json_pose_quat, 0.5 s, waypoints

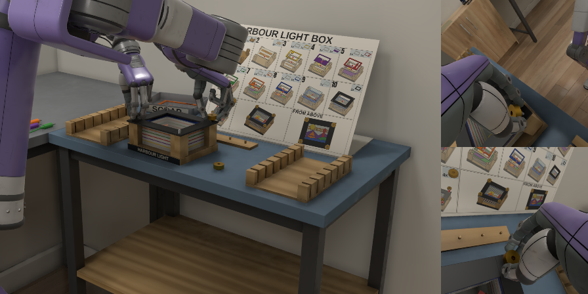R 589 5 91, 0 -1 -100, 74 -67 0, 16, tips 16 30 124, 24 61 125, 7 61 125, -10 43 56. L 478 155 91, 1 0 -100, 36 93 0, 15, tips 15 -30 124, 23 -58 125, 6 -62 126, -10 -43 56. Base. Camera -525 -816 503, 77 55 -34, 59 -81 2
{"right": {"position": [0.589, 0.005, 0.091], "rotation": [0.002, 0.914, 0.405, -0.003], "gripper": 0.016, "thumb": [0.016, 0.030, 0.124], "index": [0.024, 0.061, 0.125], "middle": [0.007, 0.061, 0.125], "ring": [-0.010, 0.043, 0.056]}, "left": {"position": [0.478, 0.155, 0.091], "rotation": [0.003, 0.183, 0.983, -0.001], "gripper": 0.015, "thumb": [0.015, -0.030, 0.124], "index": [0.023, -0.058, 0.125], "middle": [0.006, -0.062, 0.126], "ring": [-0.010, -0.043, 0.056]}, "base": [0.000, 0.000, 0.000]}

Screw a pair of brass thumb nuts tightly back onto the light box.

{"right": {"position": [0.589, 0.005, 0.090], "rotation": [0.002, 0.914, 0.406, -0.003], "gripper": 0.002, "thumb": [0.017, 0.042, 0.121], "index": [0.023, 0.055, 0.123], "middle": [0.006, 0.056, 0.123]}, "left": {"position": [0.494, 0.152, 0.102], "gripper": 0.000, "thumb": [0.015, -0.041, 0.121], "index": [0.023, -0.056, 0.124], "middle": [0.006, -0.054, 0.123]}}
